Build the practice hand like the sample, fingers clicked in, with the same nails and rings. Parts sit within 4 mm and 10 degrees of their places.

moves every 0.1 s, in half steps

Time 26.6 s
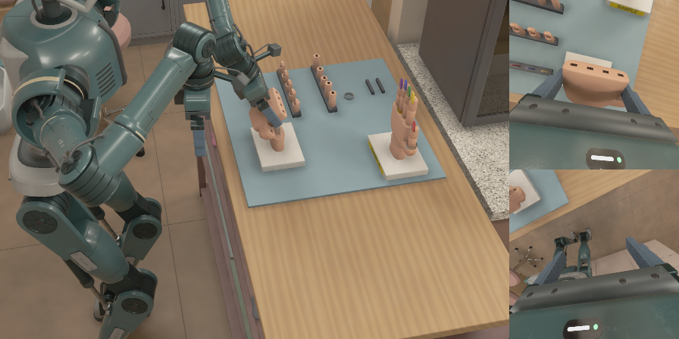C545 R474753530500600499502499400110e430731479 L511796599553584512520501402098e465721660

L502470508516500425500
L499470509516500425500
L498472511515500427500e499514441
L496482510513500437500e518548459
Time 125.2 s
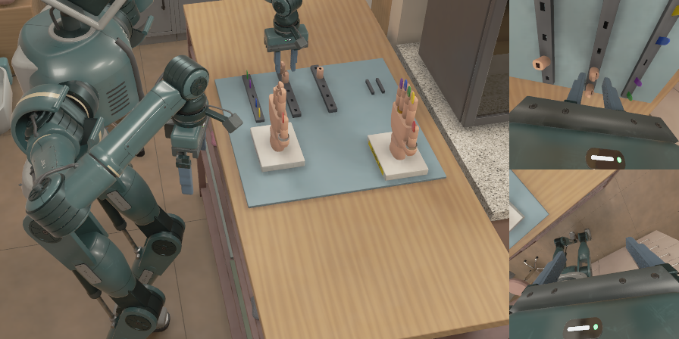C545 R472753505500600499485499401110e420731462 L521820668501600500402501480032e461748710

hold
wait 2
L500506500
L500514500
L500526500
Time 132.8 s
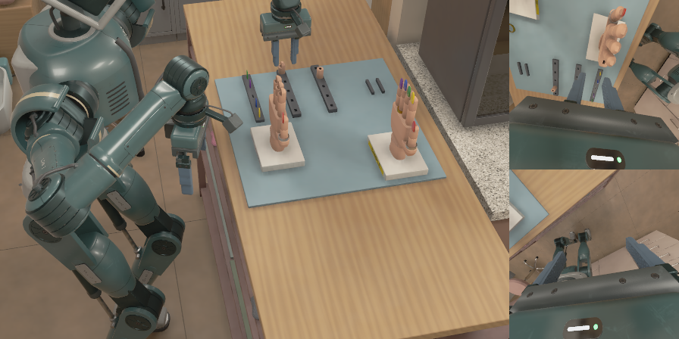C545 R472753504500600499485499401110e420731462 L519774618501600500402501480032e480724681

L542528594e483526549
L542538594e484530547
L541544592e486532542
L543548588e486530535
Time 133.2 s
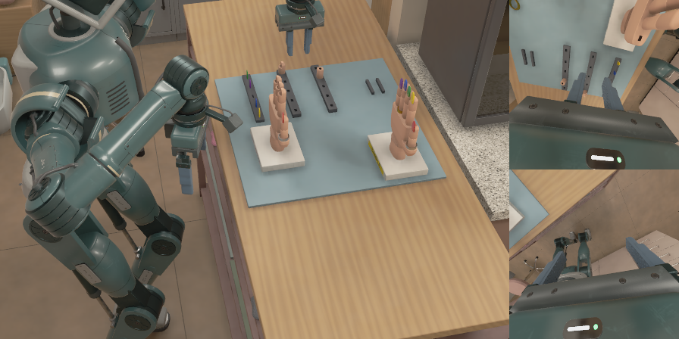C545 R472753505500600499485499401110e420731462 L528782638501600500402501481032e476730691

L544552584
L545554582
L543556581500500500500
L539560582
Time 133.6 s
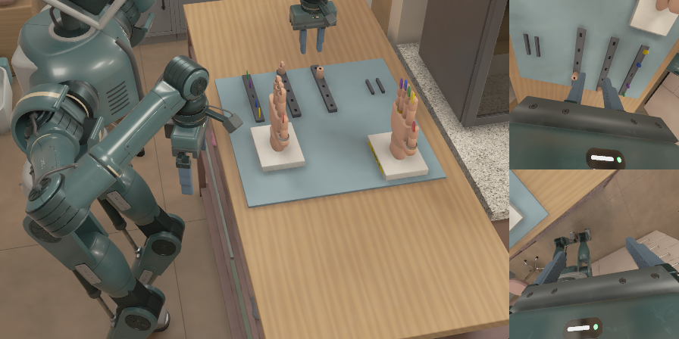C545 R472753505500600499485499401110e420731462 L538794656501600500402500481032e474738696

L536564579
L533570573e502526505
L531574562
L526572549
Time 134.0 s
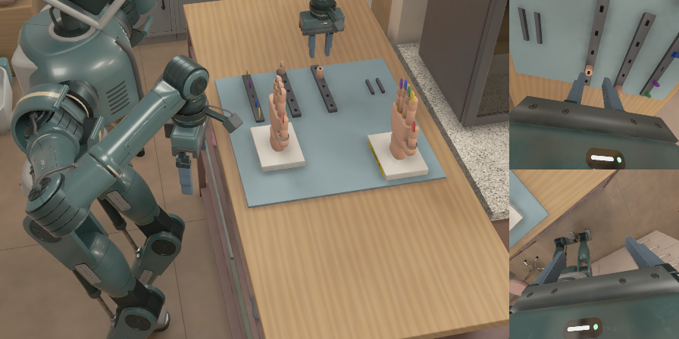C545 R472753505500600499485499401110e420731462 L545809670500600499402500481032e475744697

L515564527
L505554510
L499536502
L500520500
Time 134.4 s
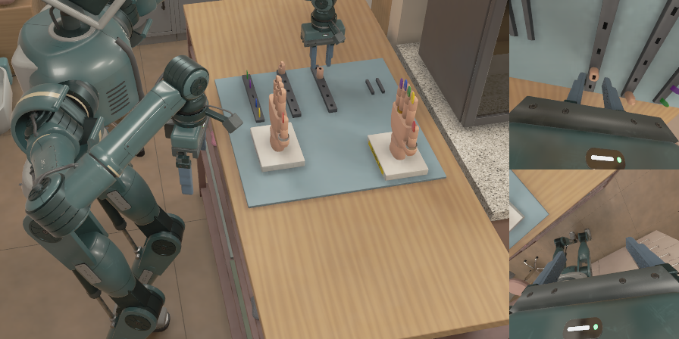C545 R472753505500600499485499401110e420731462 L546820673501600500402501481032e476750697

L500508500
hold
hold
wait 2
L500504500
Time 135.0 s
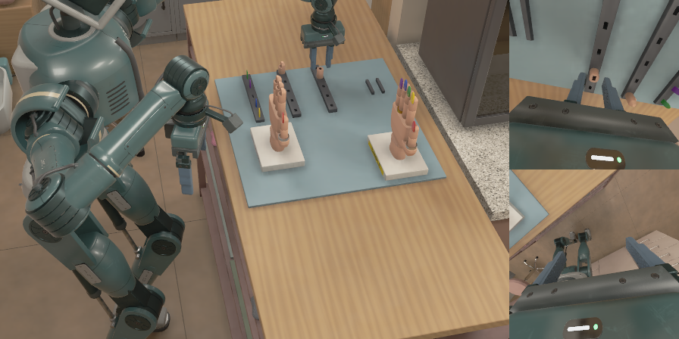C545 R472753505500600499485499401110e420731462 L546820673501600500402501481032e476750697

L500512500
L500524500502500501500
L500532500
L500528500e504506495
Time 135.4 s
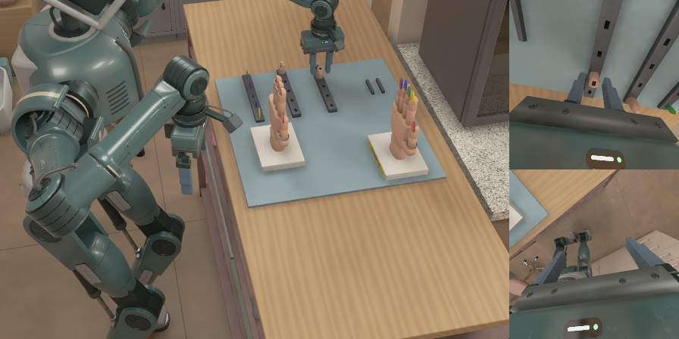C545 R472753505500600499485499401110e420731462 L546826673501600500402501481032e477752696

L499518502500498500500e504498495
Le501496498
L500502500
hold
L500500500500500500468
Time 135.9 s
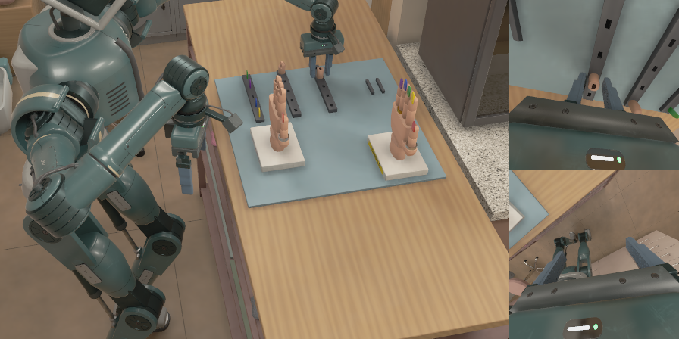C545 R472753505500600499485499401110e420731462 L546827673500600500402501480032e477752696

hold
hold
hold
hold
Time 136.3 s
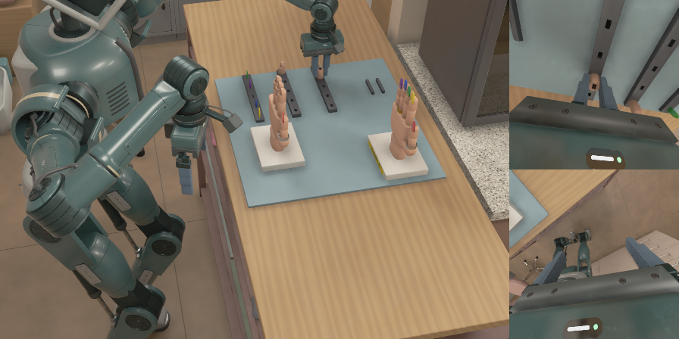C545 R472753505500600499485499401110e420731462 L546827673501600500402501480018e477752696

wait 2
L500494500
L500488500
L499476497
L497466492
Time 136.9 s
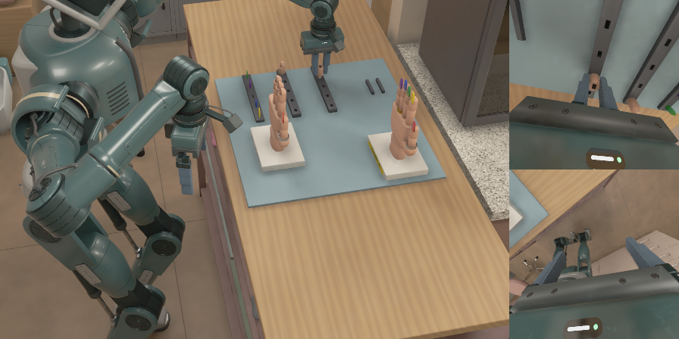C545 R472753505500600499485499401110e420731462 L546824673501600500402501480018e477751696

L487460473
L476456452
L464450432
L459444419
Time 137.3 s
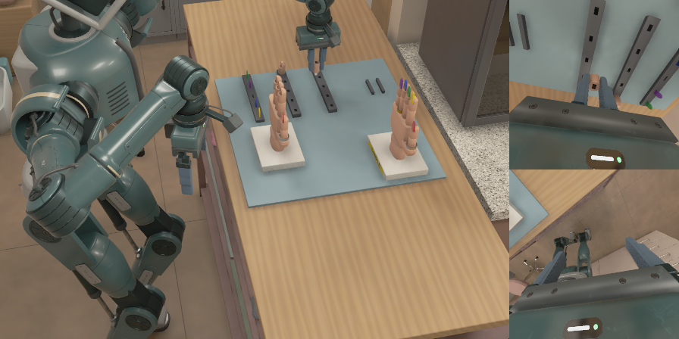C545 R472753505500600499485499401110e420731462 L541815663501600500402501480018e475746697

L456444414e501466492
L457444412
L455444413
L449446416
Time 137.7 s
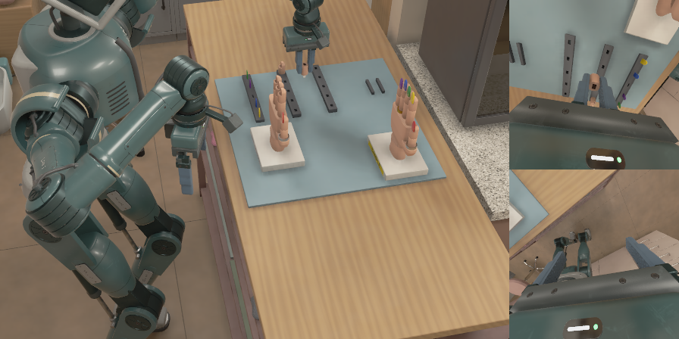C545 R472753504500600499485499401110e420731462 L531803645501600501402501480018e476740695

L449446416
L452446414e512464470
L453448413e515462461
L455450413e518464455
